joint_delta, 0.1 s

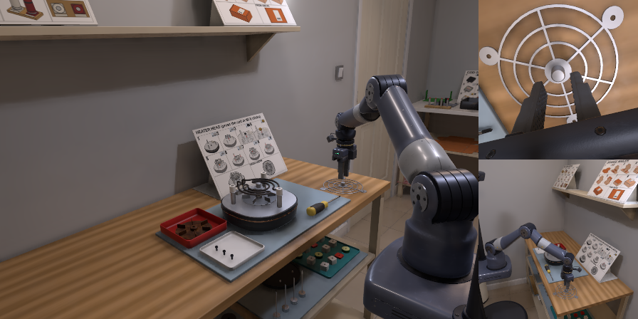R joints 42 63 48 0 69 -41, 516 -416 51, 0 0 -100, -2 -100 0, 30. Torso joints 539. Base. Camera -108 803 571, 67 -67 -31, -72 -69 -5

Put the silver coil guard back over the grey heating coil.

R501519497503488498500 B500500500
